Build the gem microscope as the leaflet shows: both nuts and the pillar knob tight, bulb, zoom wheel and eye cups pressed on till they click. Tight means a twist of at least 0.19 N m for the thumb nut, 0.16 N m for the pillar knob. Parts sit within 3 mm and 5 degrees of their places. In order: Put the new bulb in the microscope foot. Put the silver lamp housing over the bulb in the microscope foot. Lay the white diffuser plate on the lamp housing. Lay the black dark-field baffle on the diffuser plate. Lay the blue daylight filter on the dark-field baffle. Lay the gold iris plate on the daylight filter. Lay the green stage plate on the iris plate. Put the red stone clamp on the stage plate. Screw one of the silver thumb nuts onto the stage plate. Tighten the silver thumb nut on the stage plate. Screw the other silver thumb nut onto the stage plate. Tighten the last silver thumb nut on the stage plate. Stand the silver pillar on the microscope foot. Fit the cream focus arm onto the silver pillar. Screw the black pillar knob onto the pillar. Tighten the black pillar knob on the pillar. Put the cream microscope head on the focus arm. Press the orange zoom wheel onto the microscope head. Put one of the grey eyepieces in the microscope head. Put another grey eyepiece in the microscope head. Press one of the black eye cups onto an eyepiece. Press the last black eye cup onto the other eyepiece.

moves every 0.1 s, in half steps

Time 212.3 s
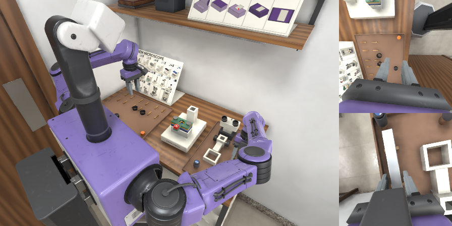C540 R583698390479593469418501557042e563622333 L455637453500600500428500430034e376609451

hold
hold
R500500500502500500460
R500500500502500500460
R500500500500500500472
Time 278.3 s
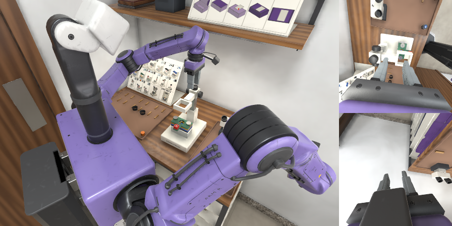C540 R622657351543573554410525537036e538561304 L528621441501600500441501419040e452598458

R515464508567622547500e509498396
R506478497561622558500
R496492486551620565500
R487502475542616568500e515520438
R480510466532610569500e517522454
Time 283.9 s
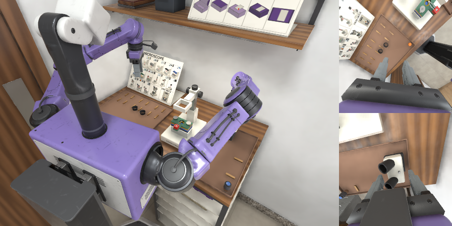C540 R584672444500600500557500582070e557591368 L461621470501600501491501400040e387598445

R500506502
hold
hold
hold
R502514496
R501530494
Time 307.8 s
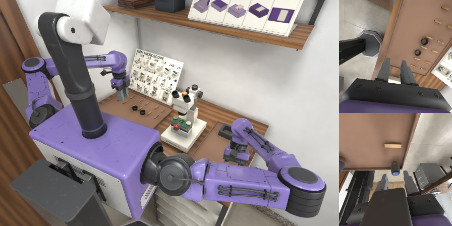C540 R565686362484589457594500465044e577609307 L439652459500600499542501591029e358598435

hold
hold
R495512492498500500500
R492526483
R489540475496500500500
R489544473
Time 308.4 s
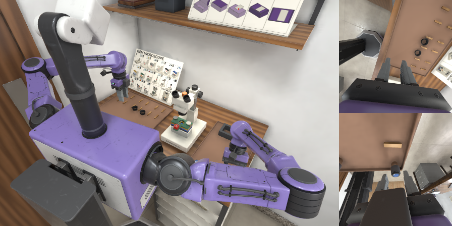C540 R564689360484588456594500465044e577610306 L438652459500600499542501591029e358598435

R491542477
R492534483
R495524489
R497516492
L500500500
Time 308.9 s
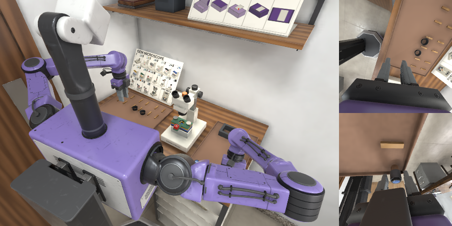C540 R563696356484588455594499465044e577612305 L438652459500600499542501591029e358598435

hold
hold
hold
R498500500500500500460
R498500500500500500460
R500500500500500500461
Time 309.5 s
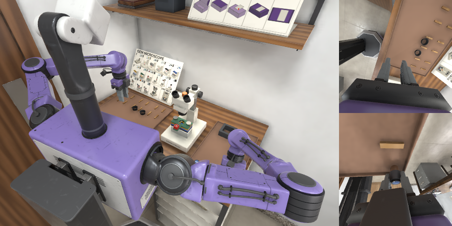C540 R563696356484588455594499465029e577612305 L439652459500600499542501591029e358598435

R500500500
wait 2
R500494500
R500486500
R500472500
R500456500
R500450500
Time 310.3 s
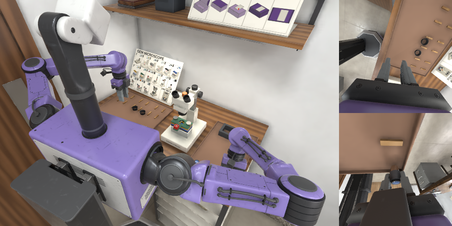C540 R563693356483588455593500465028e576613303 L439652459500600499542501591029e358598435

R500452500
R500462498 L500500500
R500472498
R500482500
hold
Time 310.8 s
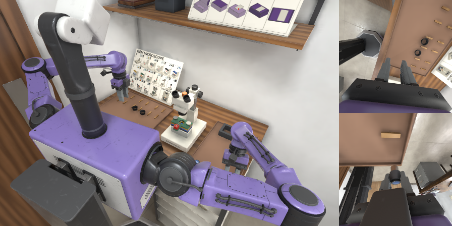C540 R563685356483588455594500465028e575616299 L439652459500600499542501591029e358598435

R500496500
hold
hold
hold
R493478507502500498500
R484452518504500498500
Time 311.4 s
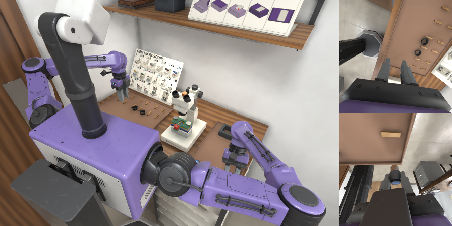C540 R562684356484588455594499465028e575616299 L439652459500600499542501591029e358598435

R468422540508500495500
R454402557509498493500
R443392571511498493500
R436388577513498493500e501400562
R432390582513500493500e491396569
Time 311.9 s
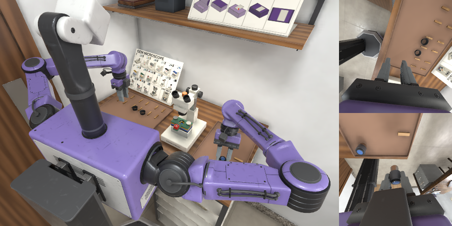C540 R554666367489591461594497466028e576603307 L439652459500600499542501591029e359598435

R429392584515500492500e484396572
R427396588515500490500e476396575
R425398591517500490500
R422402595517498490500
R420404597517498490500
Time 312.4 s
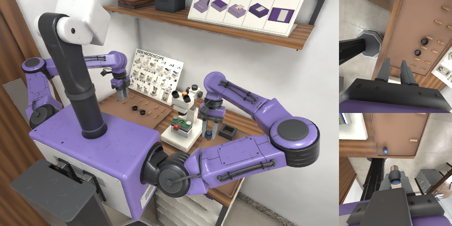C540 R540646384495595470594494466028e571583322 L439652459500600499542501591029e359598435

R416410600517498490500e445418582
R417414602519498490500
R415420606519498490500
R413426608521498490500
R409434610521498490500e423450585
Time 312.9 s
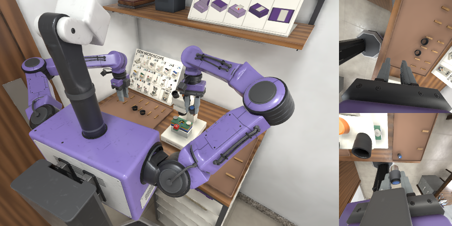C540 R523628406504598483594490466028e558567338 L439652459500600499542501591029e359598435

R408440613521498490500e419460587
R410450612521498488500e417470586
R415458608521498488500e416478582
R430476592517498490500
R449490572513498495500
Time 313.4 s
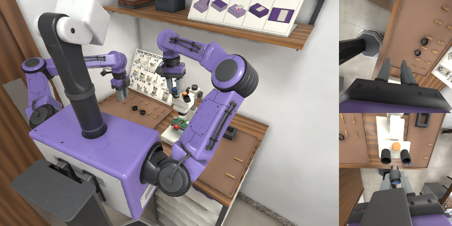C540 R507619424512599494593487466028e542561354 L438652459500600499542501591029e359598435

R473502547510500497500
R489508529
R500508514
hold
hold
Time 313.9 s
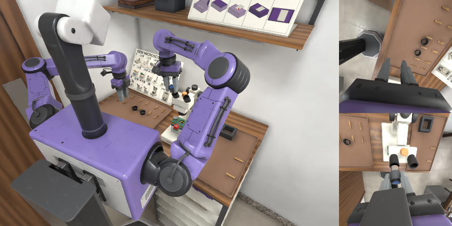C540 R504620431513599498593487465028e538561359 L439652459500600499542501591029e359598435

R500502502
hold
hold
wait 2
R500500498500500498500
R502502496
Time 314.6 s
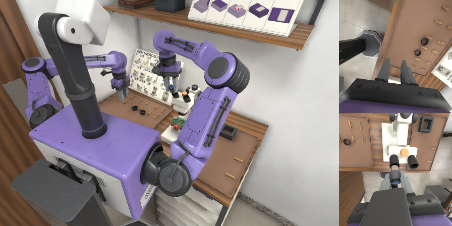C540 R504621431513599498593487465028e538561359 L439652459500600499542501591029e358598435

R502506498498500498500
R504508500
R504510504
R505510506
R505512506
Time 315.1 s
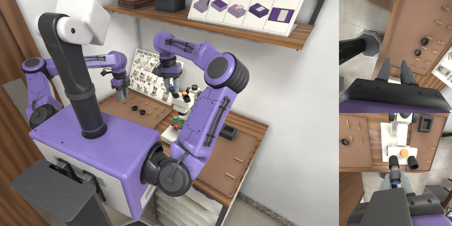C540 R504622431514599497593486465028e538562360 L439652459500600499542501591029e358598435

R505512506
R505514506
R505516508
R505514508
R505512506
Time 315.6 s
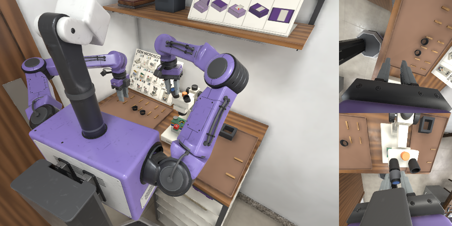C540 R505625433514599497593486465028e538563361 L439652459500600499542501591029e358598435

R502508504
hold
hold
hold
R500500500500500500515
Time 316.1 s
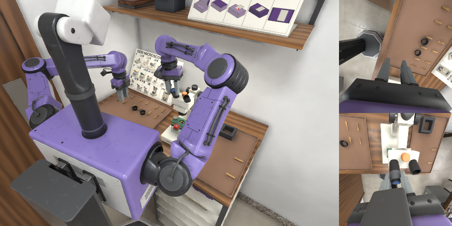C540 R506626433514599497593486465033e538563361 L439652459500600499542501591029e358598435

R500500500500500500510
R500498500
R500490500
R498478500e498498498
R494454501e491492495
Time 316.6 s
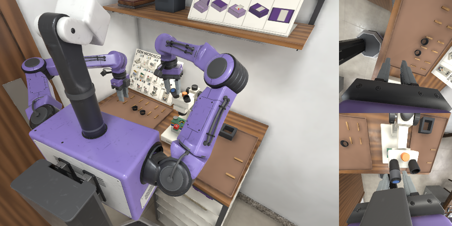C540 R505624433514599497593486465038e538563361 L439652459500600499542501591029e359598435

R491434495e487486489
R502436460493500507500
R513456418483500512506
R530494386476502519500
R542530373472502519500e573510430
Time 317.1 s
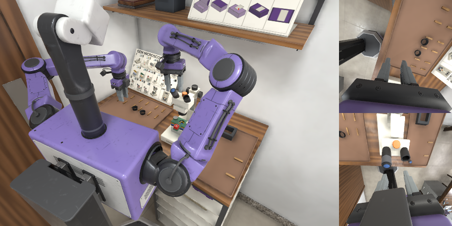C540 R507616421508599489593489466044e540560354 L438652459500600499542501591029e358598435

R549564380470502521500e584528439
R553590394472502519500e583544451
R551608412474502517500e578554461
R550620426475502515500e573562472
R550628438479502514500
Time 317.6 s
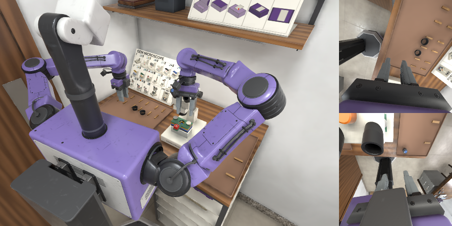C540 R518635403496596472594494466044e557568344 L439652459500600499542501591029e358598435

R548632446481502514500
R549636454483502512500e554570496
R548636463485502510500e548574501
R547638469487502509500e543576505
R545638473489500507500e535574508
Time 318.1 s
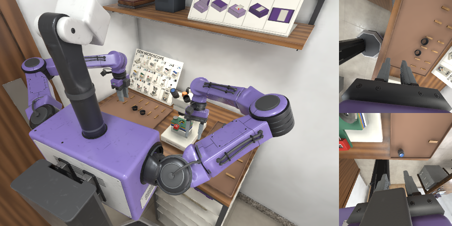C540 R527662395488592462594498465044e567582344 L439652459500600499542501591029e358598435

R543634473489500507500e529572511
R540626476491500507500e524568514
R532604476492500505500e519556508
R522580481
R510552485498500502500
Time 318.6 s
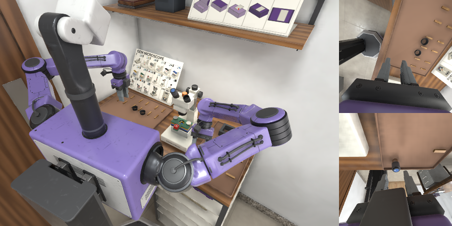C540 R534683390484588456594500465044e572595346 L439652459500600499542501591029e358598435

R503532490
hold
hold
hold
hold
R495512492500502500500
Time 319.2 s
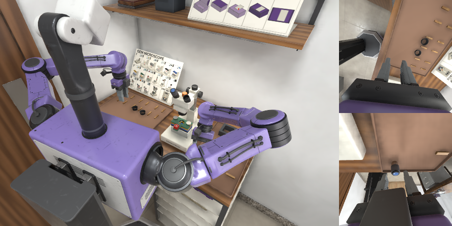C540 R534686389484588456594500465044e572597346 L439652459500600499542501591029e358598435

R492526485500502498500
R489538477
R489544475
R492540479
R492534483
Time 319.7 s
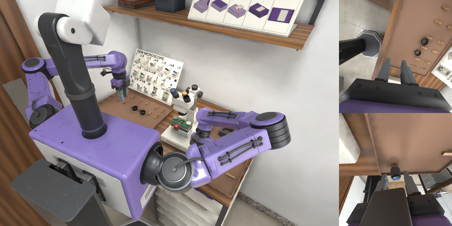C540 R533693386484588456593499465044e573599346 L439652459500600499542501591029e359598435

R495522489
R497516492
hold
hold
hold
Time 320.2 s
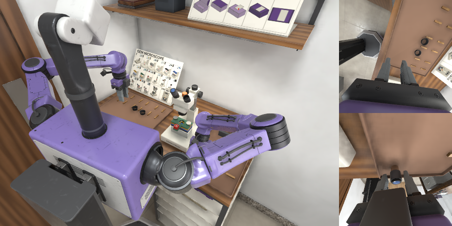C540 R532696384484588456593499464044e573600347 L439652459500600499542501591029e359598435

hold
R500500500500500500460
R500500500500500500460
R500500500500500500460
R500500500500500500490
R500500500500500500490
R500500500500500500490
R500494500e503504494
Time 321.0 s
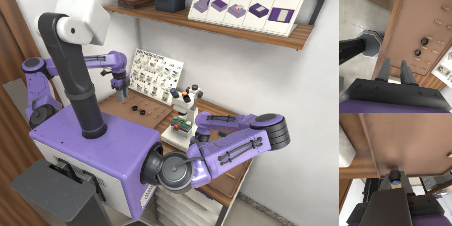C540 R532696384484588456593499464029e573600347 L439652459500600499542501591029e358598435

R500486498
R500472498
R500456500
R500450500
R498452500
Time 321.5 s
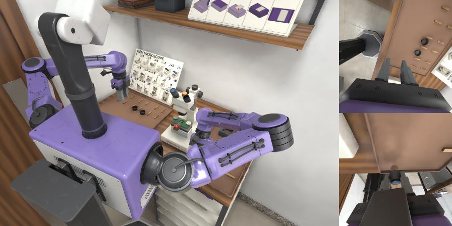C540 R532691384484589457593499464029e574598344 L439652459500600499542501591029e359598435

R500462500
R500472500
R500482500
hold
hold
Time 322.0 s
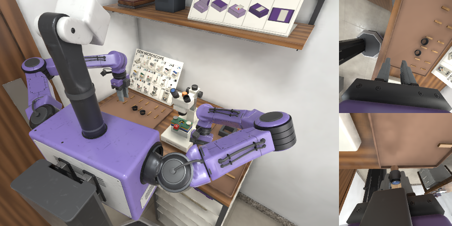C540 R532685384484589456593499464029e573595342 L439652459500600499542501591029e359598435

hold
hold
R500476500e501494490
R498450502e498482484
R493414513504500498500e494464479
R489388525509500493500e484448482
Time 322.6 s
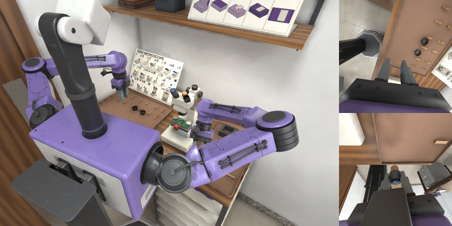C540 R532679385484589457593500464029e573593340 L439652459500600499542501591029e359598435

R482374542513500491500e477436490
R476370553517498486500e468430499
R473370563521498486500e461428508
R469372568522498483500e457430511
R470374572524498483500e451430515
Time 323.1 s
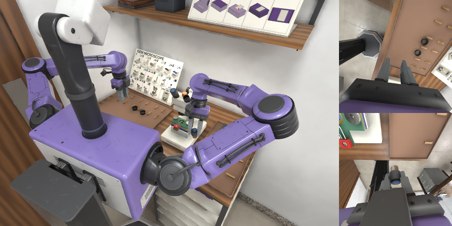C540 R527651396493595469593495465029e567580340 L439652459500600499542501591029e359598435

R466376574524498483500e448434518
R466378578526496481500e444436522
R463380583528498481500e440440525
R463388585530496481500
R463398583528498481500
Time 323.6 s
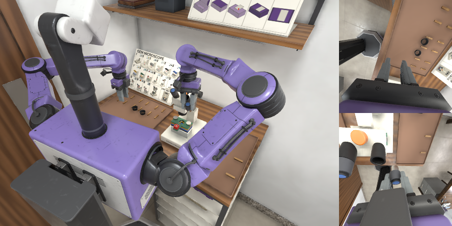C540 R521630411505599485593490465029e556567344 L439652459500600499542501591029e359598435

R472424571524498483500
R480450558519498488500
R490478539513498493500
R499496524
R501504512
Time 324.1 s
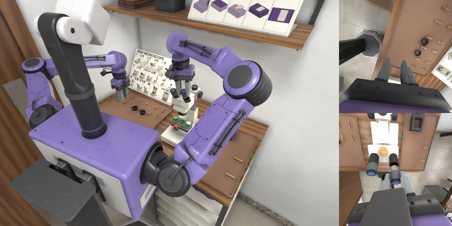C540 R517620422513599498593487465029e548562348 L438652459500600499542501591029e359598435

hold
hold
R500502500
hold
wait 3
R500500498500500498500
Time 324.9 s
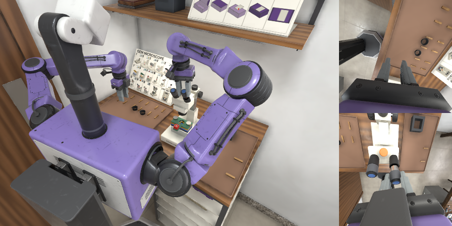C540 R517621422513599498593487465029e548562349 L439652459500600499542501591029e358598435

R500504498
R502506498
R502508500500500498500
R504508504
R505510506e507508507
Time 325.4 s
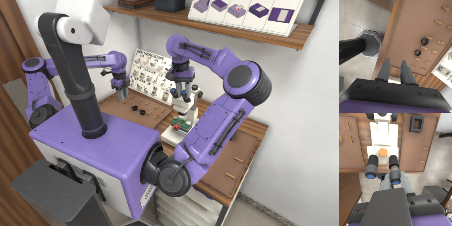C540 R517622422514599498593486465029e548562349 L439652459500600499542501591029e358598435

R505512506
R505514508
R505516508
R505516508
R505514506
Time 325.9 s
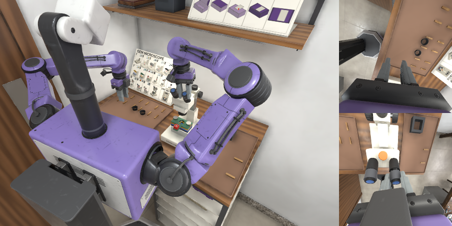C540 R518625424514599498593486465029e549564351 L439652459500600499542501591029e358598435

R505512506
hold
hold
hold
R500500500500500500515 L507506513502498500523
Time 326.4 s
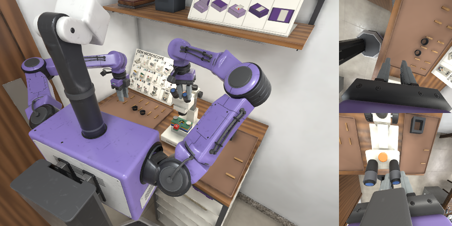C540 R519626424514599498593486465029e549565351 L438652459500600499542501591029e358598435

R500500500500500500509 L517516528
R498492500 L529542549502496500500
R498482500 L539570564500496498500
R494458503 L546592575500496498500
R498440500e487486491 L549604581502494498500e566544535
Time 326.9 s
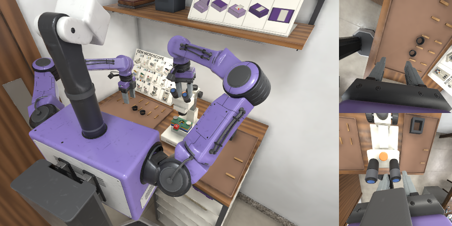C540 R518623425515599498593486465038e548564351 L445663470500600499540501592052e366600439

R530442497500500504500 L549608583e570552535
R572460492501500506500 L547608581504494498500
R607490488501500508500 L547604577504494498500
R627516486501500510500 L546598571
R631538486501500510500e568552460 L536582556502496500500
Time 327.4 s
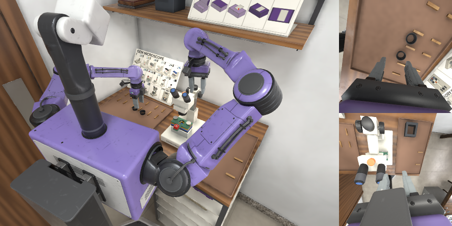C540 R534618423510600499593491465038e554566345 L454683485500600500536500593052e380609446

R625554486501502510500e569562464 L524564540
R617570487501502508500 L512542521
R609580486501500508500 L505526510
R603590487501500506500 L500514504
R597598487501500506500
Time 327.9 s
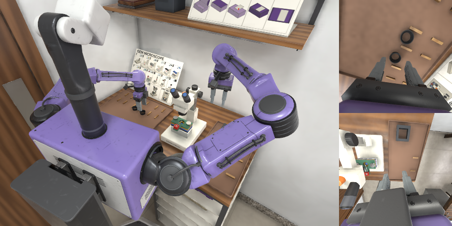C540 R557632421503600499594497465038e566578339 L456691489500600500536500593052e387614447

R585610491501500506500e538564484
R572618492e535566488
R552622494500500504500e529562493 L500500500
R534618496e522554498
R518598498
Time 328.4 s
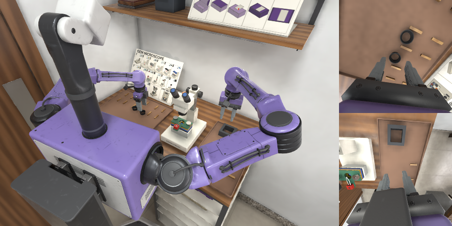C540 R569656420500600499594500465038e573590337 L456691489500600501536499593052e386614447

R508576497
R502550498
R500532498
hold
hold
